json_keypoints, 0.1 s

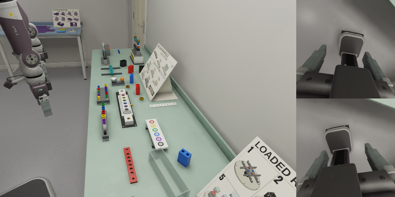R 312 -152 980, 0 0 -100, 0 -100 0, 94. L 382 148 1011, 0 0 -100, 0 -100 0, 94. Base. Camera 235 -911 1436, 56 64 -53, 77 -64 4
{"right": {"points": [311.2, -152.5, 1100.2, 311.6, -95.4, 980.3, 311.6, -209.4, 980.2]}, "left": {"points": [381.4, 147.9, 1131.3, 381.8, 91.0, 1011.3, 381.8, 205.0, 1011.3]}, "base": [0.0, 0.0, 0.000]}

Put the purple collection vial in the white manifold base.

{"right": {"points": [314.0, -151.6, 1099.3, 314.1, -94.6, 979.3, 314.1, -208.6, 979.3]}, "left": {"points": [384.3, 148.7, 1130.0, 384.4, 91.8, 1010.0, 384.4, 205.8, 1010.1]}, "base": [33.6, 4.2, -0.038]}
